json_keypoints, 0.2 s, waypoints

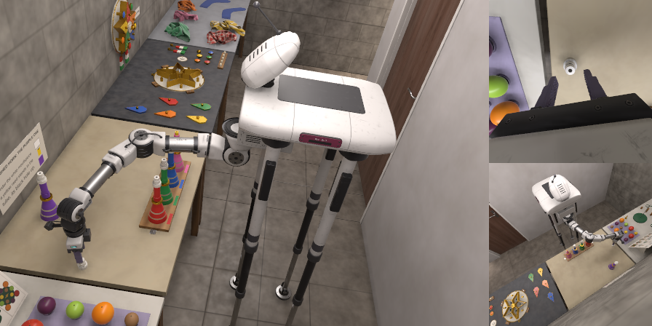R 725 401 81, 0 -1 -100, 29 -96 1, 50. Base. Camera 198 1242 1301, 0 -77 -63, -99 -10 12
{"arm": {"points": [725.1, 401.6, 200.6, 714.8, 434.4, 80.4, 734.9, 367.2, 80.8]}, "base": [0.0, 0.0, 0.000]}

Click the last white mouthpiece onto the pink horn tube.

{"arm": {"points": [726.2, 400.3, 193.8, 716.9, 434.3, 73.8, 736.0, 366.7, 73.7]}, "base": [0.0, 0.3, 0.000]}
